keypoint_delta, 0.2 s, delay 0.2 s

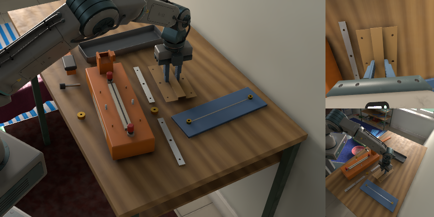R 64 873 1106, 0 100 0, 95 0 32, 26. Base. Camera 909, 3 68 74, 100 -4 0

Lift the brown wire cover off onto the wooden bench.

R500519499525500509476500493 B500500500
